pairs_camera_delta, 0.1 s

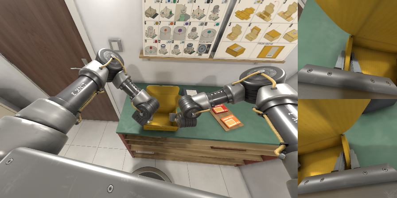R 178 119 671, 2 11 99, 100 7 -2, 17. L -25 115 689, 5 14 99, 100 6 -6, 17. Base. Camera 626, 0 -65 -76

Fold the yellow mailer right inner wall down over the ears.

R: position x=+6 y=+2 z=+6 rotation rx=-0.6 ry=+2.0 rz=-0.6 grip=-8 | L: position x=+0 y=+4 z=+6 rotation rx=+2.2 ry=+0.1 rz=-0.2 grip=-1 | base forward=+0 left=+0 turn_left=+0.0
